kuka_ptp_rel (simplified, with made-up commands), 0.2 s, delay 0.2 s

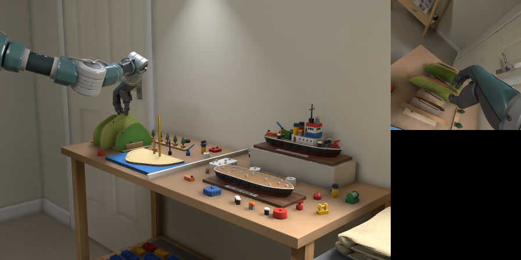R joints 66 38 -58 64 96 -74 -65, 647 -175 945, 8 -3 -100, 18 98 -2, 22, tips 15 28 124, 23 67 125, 6 64 126, -10 41 66, -22 39 60. Torso joints 728. Base. Camera -659 -1551 1279, 77 60 -21, 61 -79 0

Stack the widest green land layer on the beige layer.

PTP_REL {A1 -0.09, A2 0.05, A3 0.00, A4 0.15, A5 -0.03, A6 0.07, A7 0.07}
GRIP(7.4)
SET_thumb({thumb_x -0.5, thumb_y 3.5, thumb_z 0.0})
SET_index({index_x 0.0, index_y -2.7, index_z 0.0})
SET_middle({middle_x 0.0, middle_y -4.0, middle_z 0.0})
